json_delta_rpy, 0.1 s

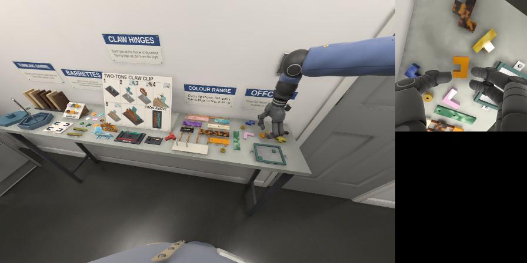R 709 -281 32, -2 -2 -100, -93 -37 2, 35, tips 0 -30 159, 15 28 160, -15 28 160. Base. Camera 138 7 541, 71 11 -69, 15 -99 0

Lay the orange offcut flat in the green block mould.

{"arm": {"position": {"x": -0.3, "y": 0.1, "z": -1.4}}}
